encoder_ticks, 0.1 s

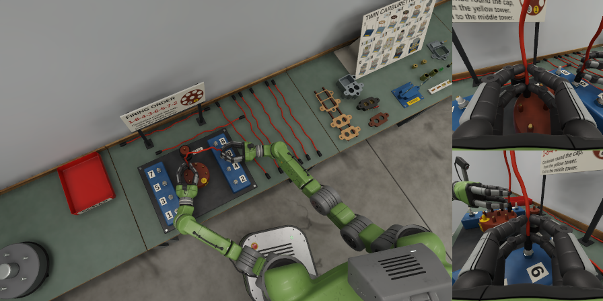R joints -23 22 36 24 110 -66 9, 601 248 134, 18 98 -5, 98 -18 2, 1, tips 18 -7 147, 18 10 147, -18 11 146, -18 -10 145. L joints 49 -22 56 67 96 -76 37, 559 420 154, 97 -21 -14, -22 -98 -2, 2, tips 18 6 148, 18 -12 148, -18 -11 146, -18 9 146. Torso joints 633. Base. Camera 207 356 1354, 31 -9 -95, -21 -98 3
1789,2295,2458,2321,3294,1292,2155,1,18,-7,147,18,10,147,-18,11,146,-18,-10,145,2607,1802,2681,2809,3144,1187,2467,2,18,6,148,18,-12,148,-18,-11,146,-18,9,146,633,0,0,2048

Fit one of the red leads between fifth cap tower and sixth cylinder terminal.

1790,2276,2486,2323,3264,1291,2192,0,18,31,119,18,-41,103,-18,-37,106,-18,36,107,2602,1798,2696,2810,3121,1175,2502,0,18,-34,117,18,40,103,-18,36,107,-18,-36,106,631,0,0,2048
